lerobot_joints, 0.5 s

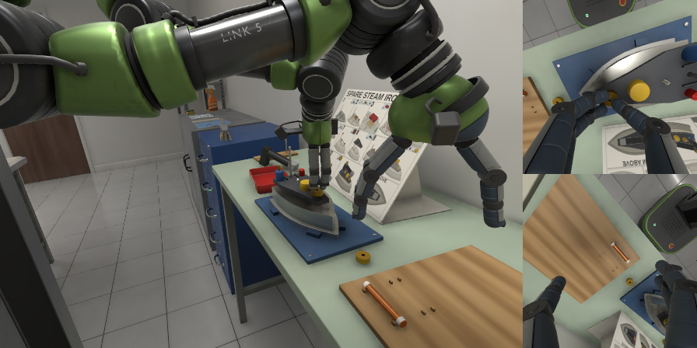R joints 11 0 101 -20 -66 -149, 511 -342 173, 0 0 -100, -77 64 0, 126, tips 0 -72 145, 12 71 147, -12 71 146. L joints -40 30 49 -38 -93 -69, 529 -72 112, 0 0 -100, 38 93 0, 3, tips 0 11 146, 12 -10 146, -12 -10 146. Torso joints 820. Base. Camera 235 -558 344, 31 89 -35, 93 -35 -8
{"right_j1.pos": 11.2, "right_j2.pos": 0.1, "right_j3.pos": 101.3, "right_j4.pos": -19.8, "right_j5.pos": -66.5, "right_j6.pos": -149.0, "right_grip.pos": 100, "right_thumb_x.pos": 0.0, "right_thumb_y.pos": -72.3, "right_thumb_z.pos": 145.1, "right_index_x.pos": 11.5, "right_index_y.pos": 70.8, "right_index_z.pos": 146.7, "right_middle_x.pos": -11.5, "right_middle_y.pos": 70.9, "right_middle_z.pos": 146.4, "left_j1.pos": -40.3, "left_j2.pos": 30.4, "left_j3.pos": 48.9, "left_j4.pos": -37.6, "left_j5.pos": -93.0, "left_j6.pos": -69.1, "left_grip.pos": 3, "left_thumb_x.pos": 0.0, "left_thumb_y.pos": 10.8, "left_thumb_z.pos": 145.9, "left_index_x.pos": 11.5, "left_index_y.pos": -9.5, "left_index_z.pos": 146.4, "left_middle_x.pos": -11.5, "left_middle_y.pos": -10.0, "left_middle_z.pos": 146.3, "t1.pos": 819.7, "forward.pos": 0.0, "left.pos": 0.0, "turn_left.pos": 0.0}

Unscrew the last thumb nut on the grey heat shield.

{"right_j1.pos": 11.2, "right_j2.pos": 0.1, "right_j3.pos": 101.3, "right_j4.pos": -19.8, "right_j5.pos": -66.4, "right_j6.pos": -149.0, "right_grip.pos": 100, "right_thumb_x.pos": 0.0, "right_thumb_y.pos": -71.8, "right_thumb_z.pos": 145.0, "right_index_x.pos": 11.5, "right_index_y.pos": 71.4, "right_index_z.pos": 146.4, "right_middle_x.pos": -11.5, "right_middle_y.pos": 71.3, "right_middle_z.pos": 146.3, "left_j1.pos": -39.4, "left_j2.pos": 18.0, "left_j3.pos": 68.2, "left_j4.pos": -35.6, "left_j5.pos": -65.4, "left_j6.pos": -115.6, "left_grip.pos": 3, "left_thumb_x.pos": 0.0, "left_thumb_y.pos": 10.6, "left_thumb_z.pos": 145.8, "left_index_x.pos": 11.5, "left_index_y.pos": -9.7, "left_index_z.pos": 146.9, "left_middle_x.pos": -11.5, "left_middle_y.pos": -9.8, "left_middle_z.pos": 146.7, "t1.pos": 819.8, "forward.pos": 0.0, "left.pos": 0.0, "turn_left.pos": 0.0}
